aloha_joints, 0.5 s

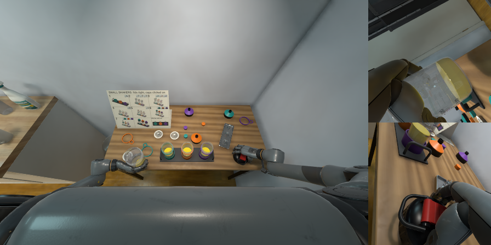R joints 18 65 -88 71 23 22 25, 365 -390 820, 1 -1 -100, 64 77 0, 93, tips 15 -9 123, 29 101 124, 6 100 125, -17 94 121. L joints -5 50 -50 59 -26 74 -56, 323 250 907, 69 -69 -24, 72 69 7, 51, tips 20 -9 122, 27 -81 124, 6 -72 127, -15 -77 120. Torso joints 915. Base. Head 0 58. Camera 119 0 1656, 53 0 -85, 0 -100 0
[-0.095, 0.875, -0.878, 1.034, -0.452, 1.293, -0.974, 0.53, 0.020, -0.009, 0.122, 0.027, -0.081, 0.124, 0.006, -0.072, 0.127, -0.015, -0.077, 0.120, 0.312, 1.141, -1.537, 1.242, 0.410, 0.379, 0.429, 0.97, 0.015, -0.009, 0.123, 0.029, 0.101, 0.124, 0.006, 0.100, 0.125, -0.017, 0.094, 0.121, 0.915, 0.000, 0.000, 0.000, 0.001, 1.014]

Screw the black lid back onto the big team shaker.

[-0.094, 0.874, -0.878, 1.032, -0.453, 1.292, -0.974, 0.37, 0.020, -0.053, 0.112, 0.025, -0.062, 0.121, 0.006, -0.044, 0.118, -0.015, -0.072, 0.120, 0.462, 1.151, -1.759, 1.297, 0.743, 0.389, 0.207, 0.81, 0.019, 0.032, 0.125, 0.027, 0.073, 0.127, 0.006, 0.083, 0.125, -0.017, 0.094, 0.121, 0.916, 0.000, 0.000, 0.000, 0.000, 1.013]
